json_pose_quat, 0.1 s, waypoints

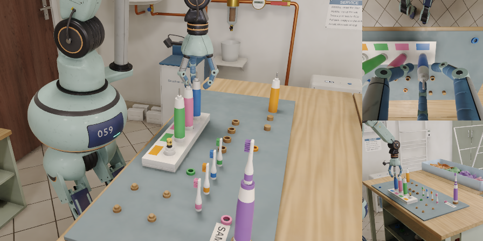R 310 158 151, -2 0 -100, 17 99 0, 43, tips 0 -29 146, 26 15 146, -25 15 146. Base. Camera 895 -604 486, -58 69 -43, 76 64 0
{"arm": {"position": [0.310, 0.158, 0.151], "rotation": [0.008, -0.087, -0.996, -0.001], "gripper": 0.043, "thumb": [0.000, -0.029, 0.146], "index": [0.026, 0.015, 0.146], "middle": [-0.025, 0.015, 0.146]}, "base": [0.000, 0.000, 0.000]}

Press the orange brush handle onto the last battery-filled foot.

{"arm": {"position": [0.318, 0.162, 0.183], "rotation": [0.009, -0.087, -0.996, -0.001], "gripper": 0.044, "thumb": [0.000, -0.030, 0.146], "middle": [-0.026, 0.015, 0.146]}, "base": [0.000, 0.001, 0.000]}
